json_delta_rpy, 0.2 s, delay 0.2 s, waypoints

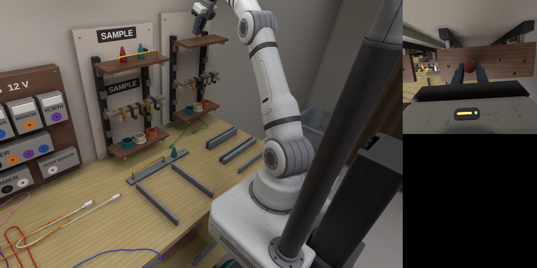R 732 -227 551, 35 3 -93, 9 -100 0, 26. Base. Camera -169 586 793, 59 -59 -55, -67 -74 8

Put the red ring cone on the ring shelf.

{"arm": {"position": {"x": 9.5, "y": -4.2, "z": -10.4}, "rotation": {"roll": -0.1, "pitch": -0.5, "yaw": -0.5}, "grip": 0.16}}
